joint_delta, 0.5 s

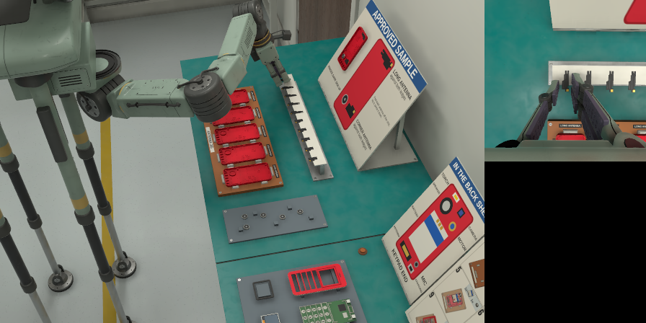R joints 44 107 -82 113 -92 83 70, 743 111 61, 37 0 -93, 1 -100 0, 22. Torso joints 550. Base. Camera 423 -1399 1203, 9 71 -70, 98 -17 -5

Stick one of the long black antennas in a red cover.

R501499499501499499500487 B500500500
